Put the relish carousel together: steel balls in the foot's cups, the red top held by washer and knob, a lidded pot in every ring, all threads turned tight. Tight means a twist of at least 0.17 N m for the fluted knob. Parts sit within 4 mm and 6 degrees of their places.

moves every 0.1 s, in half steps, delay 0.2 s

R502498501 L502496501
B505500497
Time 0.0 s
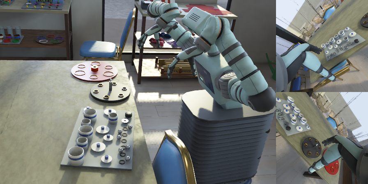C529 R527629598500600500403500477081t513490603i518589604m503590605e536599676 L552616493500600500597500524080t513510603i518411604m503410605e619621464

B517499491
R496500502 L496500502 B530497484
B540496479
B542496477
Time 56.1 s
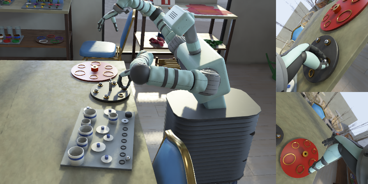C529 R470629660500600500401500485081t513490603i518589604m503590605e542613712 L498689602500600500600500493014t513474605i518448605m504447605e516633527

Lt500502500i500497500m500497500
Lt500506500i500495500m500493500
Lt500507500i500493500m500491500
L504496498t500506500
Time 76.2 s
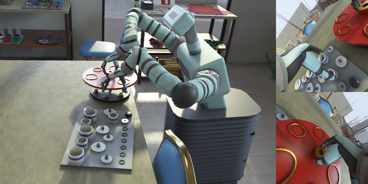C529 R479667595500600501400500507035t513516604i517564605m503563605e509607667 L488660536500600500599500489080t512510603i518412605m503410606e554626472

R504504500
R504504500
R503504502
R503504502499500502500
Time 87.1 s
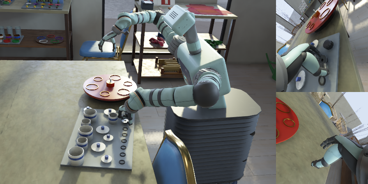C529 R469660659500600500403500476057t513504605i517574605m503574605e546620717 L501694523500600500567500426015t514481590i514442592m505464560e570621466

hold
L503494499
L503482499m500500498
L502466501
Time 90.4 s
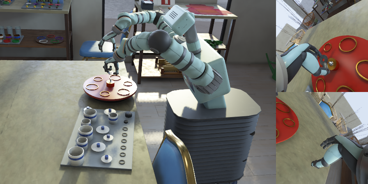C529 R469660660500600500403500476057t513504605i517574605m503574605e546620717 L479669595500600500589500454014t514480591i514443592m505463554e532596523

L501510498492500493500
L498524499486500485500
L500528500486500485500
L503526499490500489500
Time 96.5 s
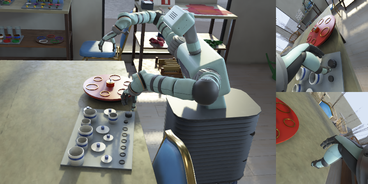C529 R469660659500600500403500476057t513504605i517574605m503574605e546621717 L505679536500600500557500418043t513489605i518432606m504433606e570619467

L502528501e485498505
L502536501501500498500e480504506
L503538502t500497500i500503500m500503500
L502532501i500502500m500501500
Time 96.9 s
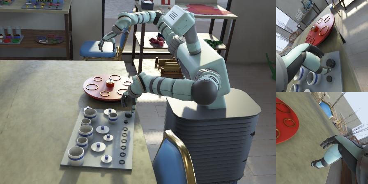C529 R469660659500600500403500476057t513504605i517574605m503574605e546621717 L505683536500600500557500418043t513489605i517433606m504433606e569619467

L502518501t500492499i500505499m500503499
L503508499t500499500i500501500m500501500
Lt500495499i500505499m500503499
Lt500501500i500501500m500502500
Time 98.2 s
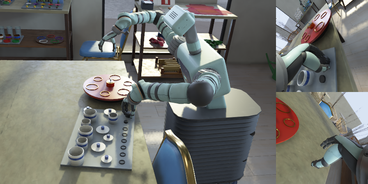C529 R469660659500600500403500476057t513504605i517574605m503574605e546621717 L505691536501600500557500418028t513482605i517440605m504443606e566621468

Lt501488497i500507498m500503499
Lt501488497i500508498m500504499
Li500509498
Lt501488497m500505499
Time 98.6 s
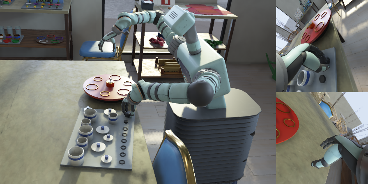C529 R469660659500600500403500476057t513504605i517574605m503574605e546621717 L505691536501600500557500418025t513479604i518441605m504442605e566621468

Lt501487497i499509498
hold
hold
Li500510497
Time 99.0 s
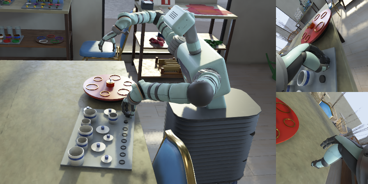C529 R469660659500600500403500476057t513504605i517574605m503574605e546621717 L505691536501600500557500418025t513479604i518441605m504443605e566621468

Lt502486496m500505498
L502496501
Lt502485496i499510498
L502498501
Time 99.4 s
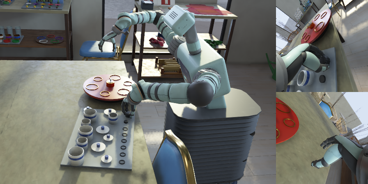C529 R469660659500600500403500476057t513504605i517574605m503574605e546621717 L505691536501600500557500418024t513480604i518442605m503443605e566621468

Lt501484496
hold
L502484501t501483496i500511497
L503464502
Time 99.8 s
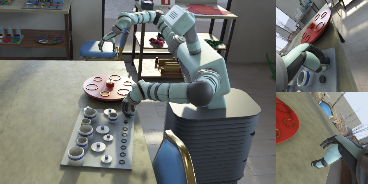C529 R469660659500600500403500476057t513504605i517574605m503574605e546621717 L505691536501600500557500418024t513479604i518442605m503443605e566621468

L500442507500492500500
L495426516500480500500
L491424527500472500500
L485438540500468500500e475460527
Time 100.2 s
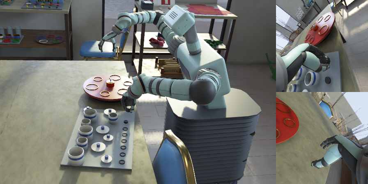C529 R469660659500600500403500476057t513504605i517574605m503574605e546621717 L505682537501600500561500421024t513479605i518442605m503443605e568619468

L483456548500466500500
L481468551500464500500
L481476551500464500500
L482482550502464501500
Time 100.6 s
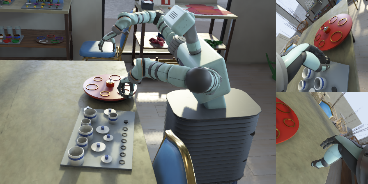C529 R469660659500600500403500476057t513504605i517574605m503574605e546621717 L501670546501600500578499438024t513479605i518442605m503443605e564611473

L482486550502462501500
L482490550500462500500
L483492548499464502500
L483494548501464503500
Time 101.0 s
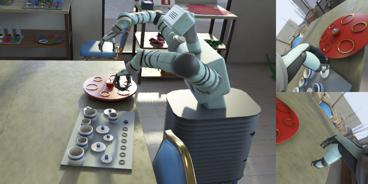C529 R469660659500600500403500476057t513504605i517574605m503574605e546621717 L496666558501600500593499463024t513479605i518442605m503443605e553603484

L483494548502464501500
L483492548502464501500
L482492550502464501500e464488579
L481494551500464500500e465494582
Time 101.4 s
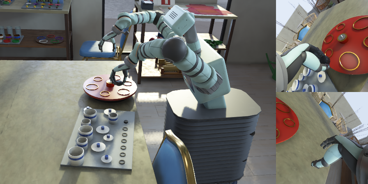C529 R469660659500600500403500476057t513504605i517574605m503574605e546621717 L491666568501600500599499490024t513479605i518442605m503443605e544595500

L479494555500464500500
L478492559501464503500
L475494564501466503500e472512588
L473498568502468501500e470526589
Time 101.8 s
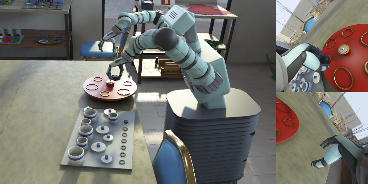C529 R469660659500600500403500476057t513504605i517574605m503574605e546620717 L486665581501600500598499518024t513479605i518442605m503443605e537591519

L477508558502476501500e477526580
L487520537
L496520514501498503500
L501508503
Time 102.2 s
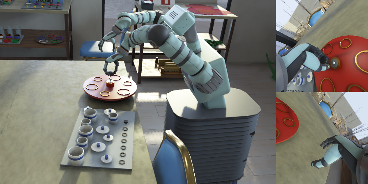C529 R469660660500600500403500476057t513504605i517574605m503574605e546620717 L480666595501600500592499538024t513479605i518442605m503443605e532594539

hold
hold
hold
hold
hold
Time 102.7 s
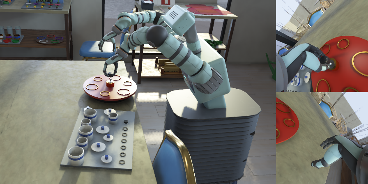C529 R469660659500600500403500476057t513504605i517574605m503574605e546620717 L479669596500600500592500538024t513479605i518442605m503443605e531596541

L502496497
hold
hold
L504496498
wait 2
L501502498
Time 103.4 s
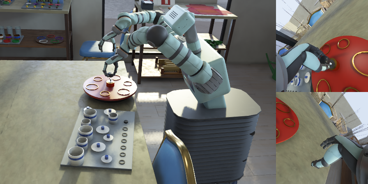C529 R469660659500600500403500476057t513504605i517574605m503574605e546620717 L479669596499600500592500538024t513479605i518442605m503443605e531596541

L504506498
L504508498
L504508498
L504508498
L504508498
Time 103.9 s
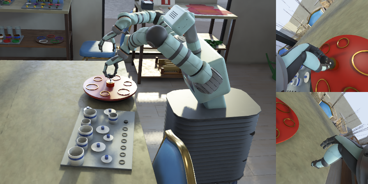C529 R469660659500600500403500476057t513504605i517574605m503574605e546620717 L479670595499600500592500538024t513479605i518442605m503443605e531596541

L502508497
L502508497
L504508498
L504504498
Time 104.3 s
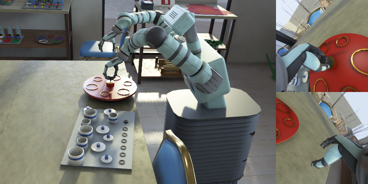C529 R469660659500600500403500476057t513504605i517574605m503574605e546620717 L480673595499600500592500538024t513479605i518442605m503443605e530597541

hold
Li498512496
hold
Lt501483495
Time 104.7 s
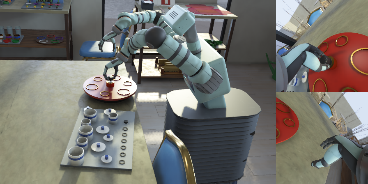C529 R469660660500600500403500476057t513504605i517574605m503574605e546620717 L480674595499600500592501538024t513479605i518442605m503443605e530598542

L504500498499502497500t501481494i500513496m501505498
L504496498499508497500
L502496497500524500500m501506498
L501496498500546500500
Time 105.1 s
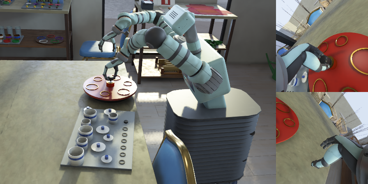C529 R469660660500600500403500476057t513504605i517574605m503574605e546620717 L480674595500600500593500538024t513479604i517441605m504443605e529598541

L501498498500570500500
L502498497501590498500
L504498498501598498500
L503498499502600501500
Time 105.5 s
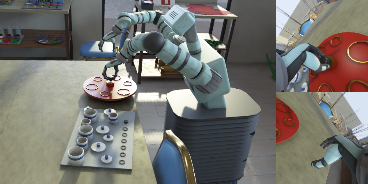C529 R469660659500600500403500476057t513504605i517574605m503574605e546620717 L479674595500600500600500504024t513479604i518441605m504443605e527602530

L504498498502600501500
L502498497501600498500
L501498498501602498500
L503498499503602499500
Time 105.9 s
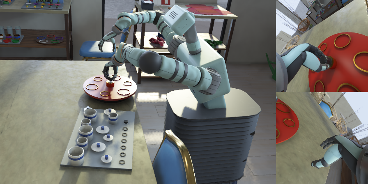C529 R469660659500600500403500476057t513504605i517574605m503574605e546620717 L479674595500600499575499434024t513478604i518441605m504442605e524616512

L503498499503600499500
L503498499501600498500
L503498499500590500500
L504498500502572501500t501484495i499513497m500506498
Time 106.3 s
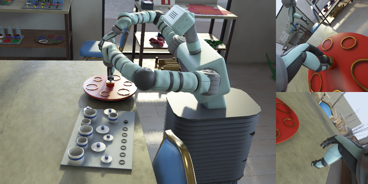C529 R469660659500600500403500476057t513504605i517574605m503574605e546620717 L479674595500600499508499400024t513478604i518441605m504442605e520633512

L504498500500542500500t501493498i500506499m500503499e491520546
L503498499499510502500t500499500i500499500m500499500
L504498498499494502500t501500500i500498500
L504496498500490500500t500501500i500498500m500498500
